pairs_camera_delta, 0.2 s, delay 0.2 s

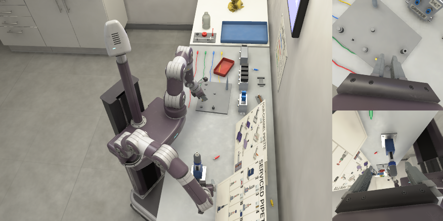R 183 369 1605, 7 -16 98, -99 7 8, 94. L 263 -89 2164, 54 44 72, 28 71 -64, 22. Base. Camera 1707, -10 -64 -76

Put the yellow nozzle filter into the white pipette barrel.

R: position x=+0 y=+0 z=+0 | L: position x=-6 y=-16 z=+34 rotation rx=-0.8 ry=-5.1 rz=-5.8 | base forward=+0 left=+0 turn_left=+0.0
